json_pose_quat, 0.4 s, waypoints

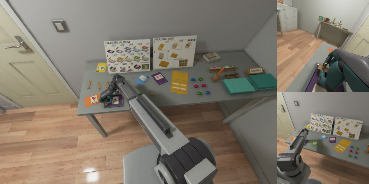R 532 350 14, -34 5 -94, 1 100 5, 0, tips 17 34 105, 19 60 102, 7 32 70, -7 29 65, -14 32 55. Base. Camera 24 163 864, 57 -7 -82, -12 -99 0
{"arm": {"position": [0.532, 0.350, 0.014], "rotation": [0.173, -0.001, -0.985, -0.024], "gripper": 0.000, "thumb": [0.017, 0.034, 0.105], "index": [0.019, 0.060, 0.102], "middle": [0.007, 0.032, 0.070], "ring": [-0.007, 0.029, 0.065], "little": [-0.014, 0.032, 0.055]}, "base": [0.000, 0.000, 0.000]}

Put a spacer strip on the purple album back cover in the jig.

{"arm": {"position": [0.531, 0.349, 0.007], "rotation": [0.205, -0.002, -0.978, -0.025], "thumb": [0.017, 0.040, 0.100], "index": [0.020, 0.053, 0.100], "ring": [-0.008, 0.029, 0.063], "little": [-0.016, 0.031, 0.057]}}
